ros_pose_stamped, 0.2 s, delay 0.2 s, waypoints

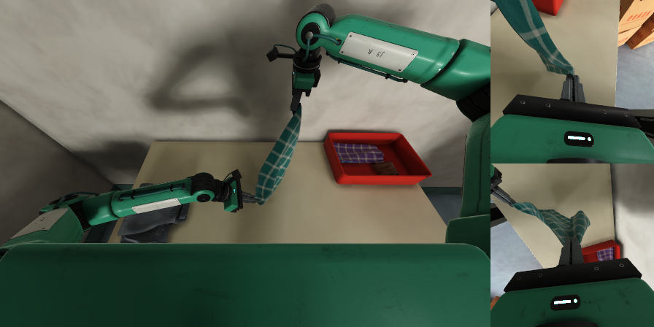R 599 -161 480, 3 -1 -100, 99 -15 3, 2. L 384 -30 220, 8 -77 -63, -99 -11 2, 2. Base. Head 0 54. Camera 129 0 817, 58 0 -82, 0 -100 0
right_pose: {position: {x: 0.5988, y: -0.1607, z: 0.4799}, orientation: {x: 0.759, y: 0.650, z: 0.005, w: 0.014}}
right_gripper: {position: 0.0020}
left_pose: {position: {x: 0.3840, y: -0.0302, z: 0.2202}, orientation: {x: 0.676, y: -0.598, z: 0.317, w: 0.292}}
left_gripper: {position: 0.0020}
base: {forward: 0.0000, left: 0.0000, turn_left: 0.000}
head: {pan: 0.001, tilt: 0.951}

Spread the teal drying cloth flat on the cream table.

right_pose: {position: {x: 0.6008, y: -0.1727, z: 0.4599}, orientation: {x: 0.875, y: 0.483, z: 0.019, w: -0.009}}
right_gripper: {position: 0.0018}
left_pose: {position: {x: 0.3790, y: 0.0048, z: 0.2452}, orientation: {x: 0.722, y: -0.590, z: 0.276, w: 0.235}}
left_gripper: {position: 0.0029}
base: {forward: 0.0000, left: -0.0006, turn_left: 0.001}
head: {pan: -0.002, tilt: 0.952}
